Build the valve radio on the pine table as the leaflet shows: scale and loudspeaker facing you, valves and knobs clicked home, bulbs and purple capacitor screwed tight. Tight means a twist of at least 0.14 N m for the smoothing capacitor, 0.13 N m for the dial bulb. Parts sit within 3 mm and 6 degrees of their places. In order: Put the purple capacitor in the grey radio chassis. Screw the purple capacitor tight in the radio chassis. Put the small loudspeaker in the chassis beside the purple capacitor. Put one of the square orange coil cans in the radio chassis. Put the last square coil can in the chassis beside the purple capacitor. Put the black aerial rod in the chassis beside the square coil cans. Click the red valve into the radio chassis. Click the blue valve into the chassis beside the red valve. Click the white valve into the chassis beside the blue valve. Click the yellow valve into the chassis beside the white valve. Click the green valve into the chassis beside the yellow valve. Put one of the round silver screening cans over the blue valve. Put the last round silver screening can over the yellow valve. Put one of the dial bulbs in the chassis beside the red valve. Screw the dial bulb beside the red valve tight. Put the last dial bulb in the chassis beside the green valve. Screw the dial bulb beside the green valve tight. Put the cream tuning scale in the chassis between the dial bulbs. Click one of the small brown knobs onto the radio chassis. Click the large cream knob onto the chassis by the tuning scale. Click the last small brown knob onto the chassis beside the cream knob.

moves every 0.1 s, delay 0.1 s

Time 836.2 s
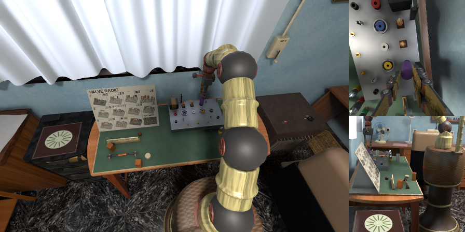C555 R549695433501600501508499600028e546573341

R500497498501557501500
R500497498501554500500
R500497498500535500500
R500497498500514500500
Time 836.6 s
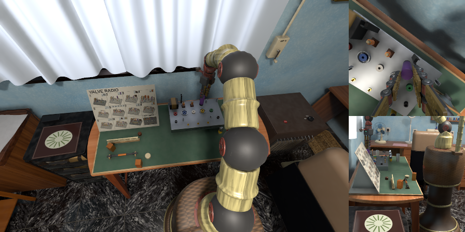C555 R549695433500600502577499564028e546573340

hold
hold
R500497498500500500510
R500497498500500500509
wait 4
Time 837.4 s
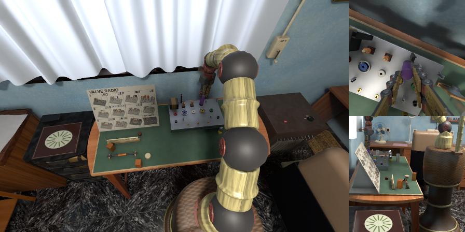C555 R549695433500600502584499554028e546573340

hold
hold
R500499500500496500500
R499499500500477500500
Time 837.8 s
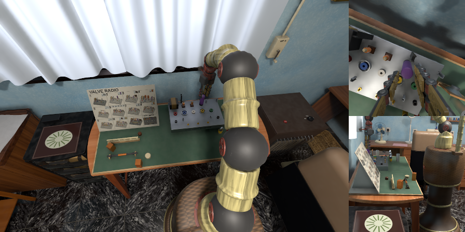C555 R549694433500600502584499554037e546573341

R499499499500457499500
R499498499500446499500
R500498498500444500500
R500498499501443500500
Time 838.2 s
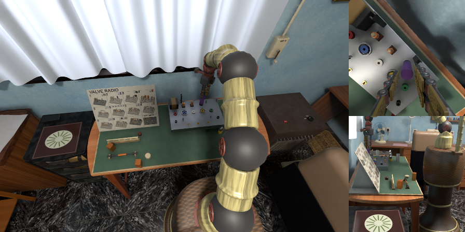C555 R549695433500600501548499588037e546573341

R500498498501443500500
R500498498500443499500
R500498499500444499500
R499498499500444500500
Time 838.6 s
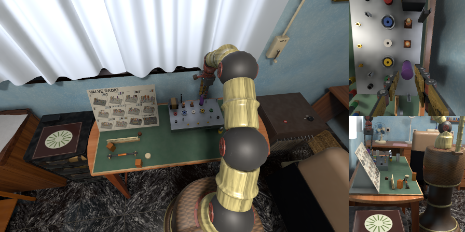C555 R549695433500600502469499595037e546573341

R499498499500443500500
R500498499500443499500
R500498499501443499500
R500498499501444500500
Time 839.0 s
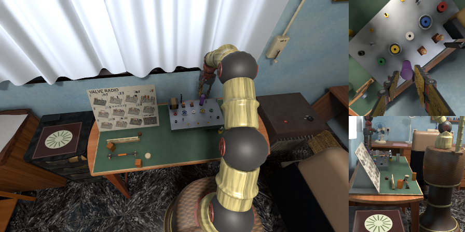C555 R549695434500600501410500544037e546573341

R500498498500444500500
R500498499500443499500
R499498499500443499500
R499498499500443500500
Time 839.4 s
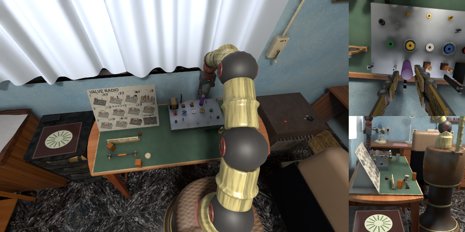C555 R549695434500600501406500465037e546573341

R500498498500444500500
R500499498501444500500
R500499498501443499500
R500498499501443499500
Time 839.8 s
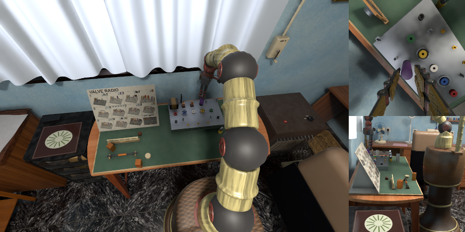C555 R549695433500600501460501409037e546573341

R499497499500443499500
R499498499500444500500
R499499499500444500500
R500498499500443500500
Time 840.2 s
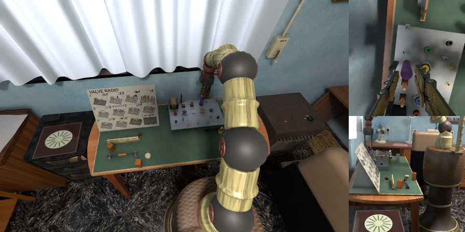C555 R549694434500600501538501408037e546573341

R500498499501447500500
R500498498501466500500
R500498498500486500500
hold
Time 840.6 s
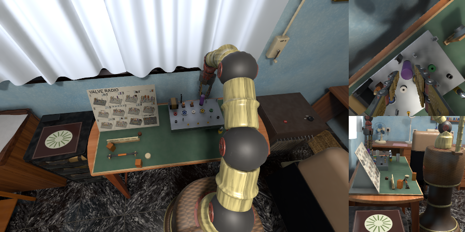C555 R549695433500600502588501453037e546573341

R499498499500500500463
hold
hold
hold
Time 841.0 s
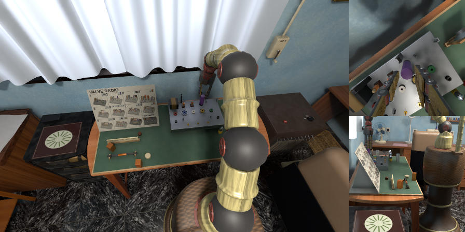C555 R549695433500600501589501455037e546573341

hold
hold
R500500499
hold
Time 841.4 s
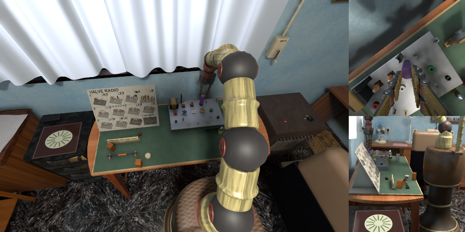C555 R549694434500600501589501455016e546573341

Re499500506
hold
R500498498500504500500
R500498498500523500500
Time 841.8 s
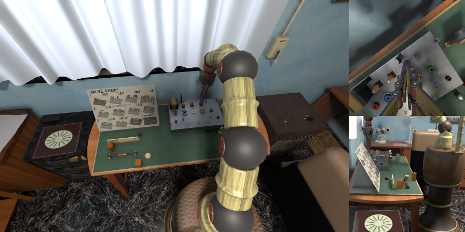C555 R549695434500600501589501455000e546573341

R500498498500543500500
R499498499500554500500
R499498499500556500500
R500498499500557500500
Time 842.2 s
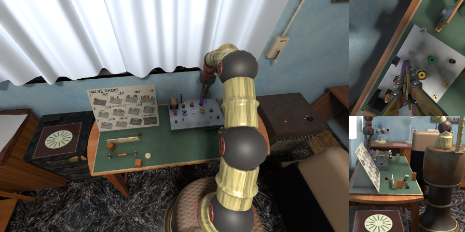C555 R549695433500600501557501418000e546572341

R500498498500557500500
R500498499500557500500
R499498499500557501500
R499498499500557501500
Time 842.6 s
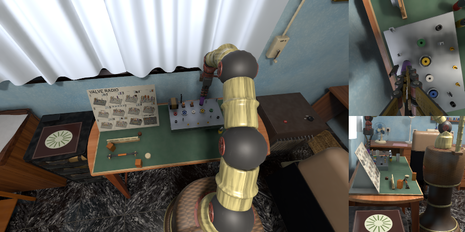C555 R549695433500600501480501402000e546572341

R500498498500557500500
R500498499500556500500
R500498499500556500500
R500498499500557501500
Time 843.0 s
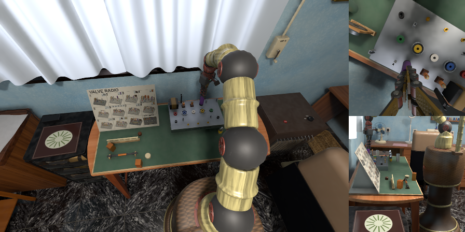C555 R549695433500600502415501447000e546572341

R500498499500557501500
R500498498500557501500
R499498498500557500500
R499498499500557500500
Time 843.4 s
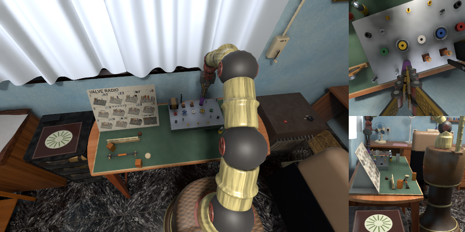C555 R549695434500600502403499524000e546572341

R499498499500556500500
R500498499500556501500
R500499498500557501500
R500498499500557501500
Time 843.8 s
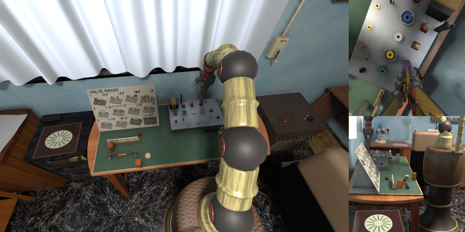C555 R549695433500600501450499587000e546572341

R500498499500557500500
R500498499500557500500
R499498498500557500500
R499498498500557501500
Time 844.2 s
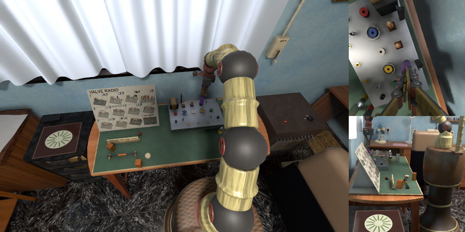C555 R549695434500600501528499596000e546573341

R499498499500553501500
R500498499500534500500
hold
R499498498500502500500
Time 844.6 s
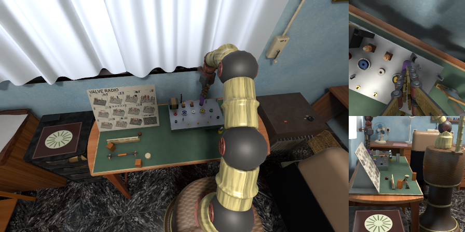C555 R549695434500600501583499556000e546573341

hold
R500498499500500500537
hold
R500499499
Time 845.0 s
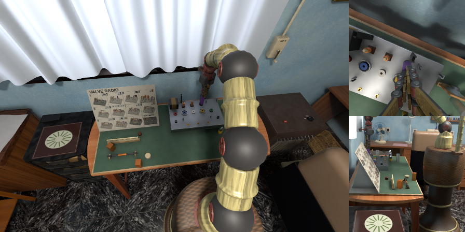C555 R549694433500600501584499554000e546572341

hold
hold
hold
hold
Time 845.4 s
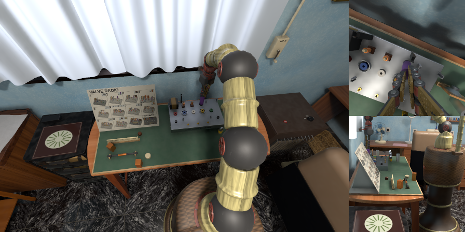C555 R549694434500600501584499554011e546572341

hold
hold
hold
R500497498501496500500
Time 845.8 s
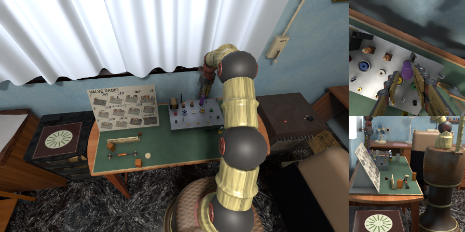C555 R549695434500600501584499554037e546573341

R500497498501478500500
R500497498500458500500
R499498499500446499500
R499499500500444499500
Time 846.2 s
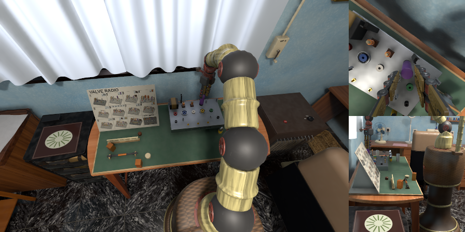C555 R549694433500600502564499576037e546572341

R499499499500444500500
R500498498500444500500
R500497498501444500500
R500498499501444499500
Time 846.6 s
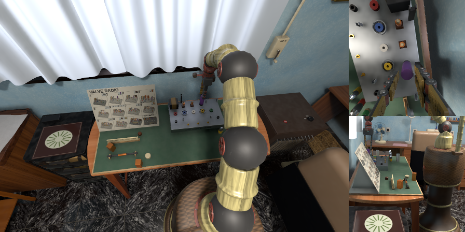C555 R549695433500600501490499600037e546573341

R500498499500444499500
R500499499500443499500
R500498499500443500500
R500498498500447500500
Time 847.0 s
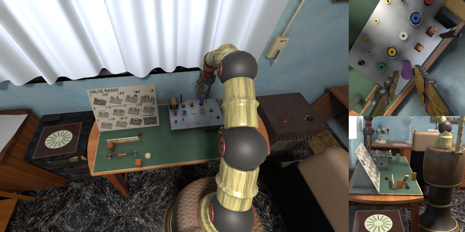C555 R549695434500600502422499562037e546573341

R499498498500466500500
hold
hold
R500498499500500500463
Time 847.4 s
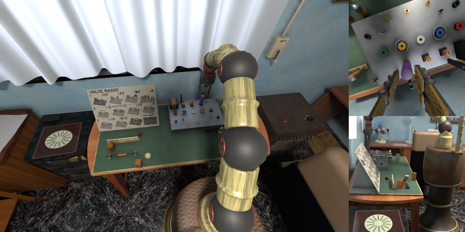C555 R549695433500600501401500516037e546573341

hold
hold
hold
hold
hold
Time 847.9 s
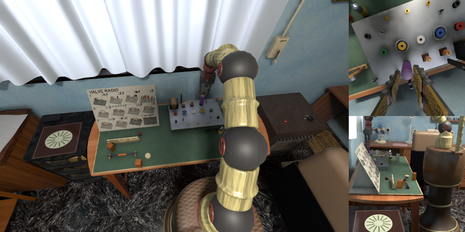C555 R549695433500600501401500516029e546573341

hold
hold
hold
hold
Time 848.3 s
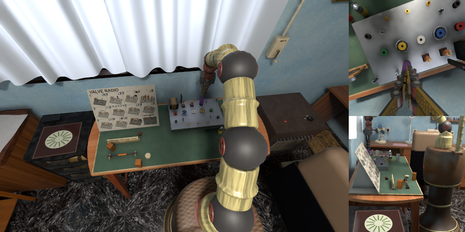C555 R549695433500600501401500516000e546573341

R500498499501504500500
R500498499501523500500
R500498499500543500500
R499498499500554500500
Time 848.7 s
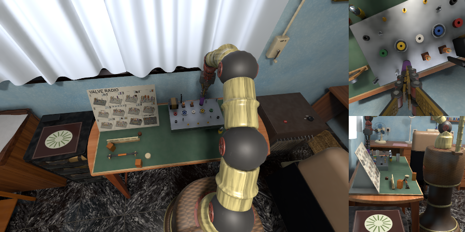C555 R549695434500600502404499528000e546572341

R499498499500556500500
R499498498500556501500
R500498498500556501500
R500498498500556501500
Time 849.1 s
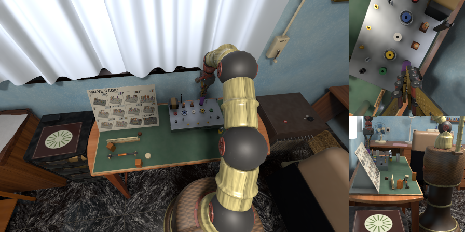C555 R549694434500600502451499587000e546573341

R500498499500556500500
R500499499500556500500
R499499499500556500500
R499498499500557501500
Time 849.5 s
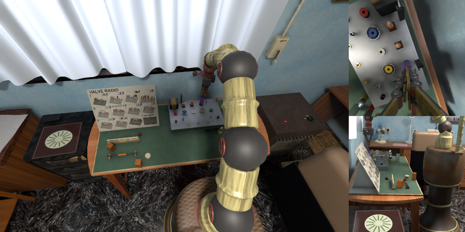C555 R549695434500600501528499596000e546573341

R500498498500553501500
R500498498500534500500
R500498499500514500500
hold
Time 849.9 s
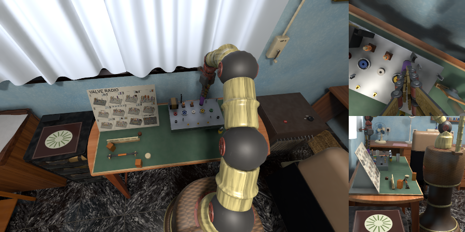C555 R549695433500600501583499556000e546573341

hold
R500498498500499500537
hold
hold
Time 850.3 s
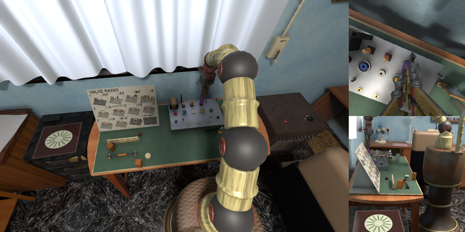C555 R549695434500600501584500554000e546573341

R499498499
hold
hold
hold
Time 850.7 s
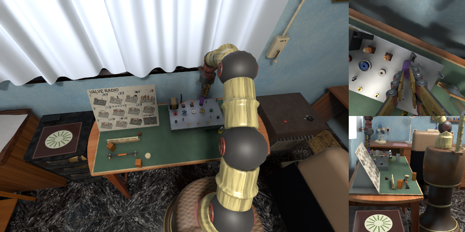C555 R549694434500600501584500554017e546573341

hold
hold
hold
R500500499500496500500
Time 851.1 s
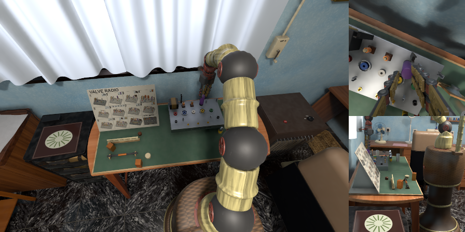C555 R549694434500600501584500554036e546573341

R500500499501478500500
R500500499501458499500
R499499499500446499500
R499499499500443500500
